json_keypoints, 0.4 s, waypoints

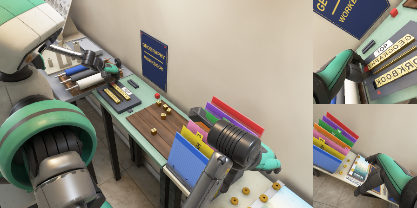R 379 -460 1093, 0 0 -100, 100 0 0, 96, tips 15 -12 123, 21 106 124, 4 106 125, -13 107 122, -28 104 102. L 453 379 836, 2 17 -98, -100 -5 -3, 6, tips 15 -32 124, 16 -62 126, 7 -45 63, -10 -43 56, -22 -42 51. Base. Camera 24 -621 1585, 44 63 -64, 82 -58 0
{"right": {"points": [379.4, -459.6, 1212.9, 321.5, -459.6, 1092.9, 437.5, -459.5, 1092.9], "thumb": [14.9, -12.0, 123.1], "index": [21.1, 105.6, 124.2], "middle": [3.9, 106.3, 125.3], "ring": [-12.5, 106.7, 121.6], "little": [-28.2, 104.4, 102.2]}, "left": {"points": [450.3, 358.3, 953.7, 439.5, 378.4, 835.2, 465.8, 379.7, 835.9], "thumb": [15.0, -32.2, 124.2], "index": [15.7, -62.0, 125.5], "middle": [6.8, -45.0, 62.6], "ring": [-9.8, -42.6, 56.2], "little": [-22.0, -41.8, 50.7]}, "base": [0.0, 0.0, 0.000]}

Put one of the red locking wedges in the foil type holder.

{"right": {"points": [380.2, -459.3, 1212.8, 322.2, -459.4, 1092.8, 438.2, -459.3, 1092.8]}, "left": {"points": [450.2, 358.7, 951.9, 438.6, 378.9, 833.3, 466.5, 380.2, 834.1], "thumb": [15.0, -30.4, 124.2], "index": [15.3, -63.5, 125.6], "middle": [6.8, -45.0, 62.7], "ring": [-9.9, -42.0, 56.6], "little": [-21.3, -41.1, 51.2]}, "base": [0.1, 0.1, 0.000]}
